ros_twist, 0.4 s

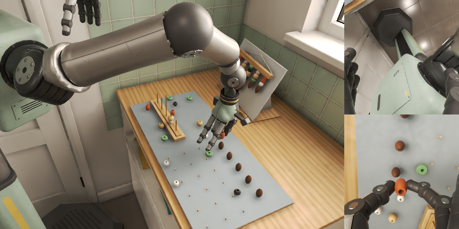R 493 -500 94, -2 0 -100, -98 21 2, 13, tips 0 -17 144, 23 89 140, 0 14 146, -23 87 141. L 226 -169 481, -22 3 -98, -82 -55 17, 126, tips 0 76 145, 23 -74 147, 0 -74 147, -23 -74 147. Camera -141 -803 728, 60 50 -63, 65 -76 1

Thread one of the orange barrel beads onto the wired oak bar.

right_twist: {linear: {x: -0.053, y: 0.219, z: 0.047}, angular: {x: 0.01, y: 0.02, z: -0.29}}
right_gripper: {position: 0.000}
right_thumb: {thumb_x: 0.000, thumb_y: 0.000, thumb_z: 0.000}
right_index: {index_x: 0.000, index_y: 0.000, index_z: 0.000}
right_middle: {middle_x: 0.000, middle_y: 0.000, middle_z: 0.000}
right_ring: {ring_x: 0.000, ring_y: 0.000, ring_z: 0.000}
left_twist: {linear: {x: 0.000, y: 0.000, z: 0.000}, angular: {x: 0.00, y: 0.00, z: 0.00}}
left_gripper: {position: 0.126}
left_thumb: {thumb_x: 0.000, thumb_y: 0.000, thumb_z: 0.000}
left_index: {index_x: 0.000, index_y: 0.000, index_z: 0.000}
left_middle: {middle_x: 0.000, middle_y: 0.000, middle_z: 0.000}
left_ring: {ring_x: 0.000, ring_y: 0.000, ring_z: 0.000}
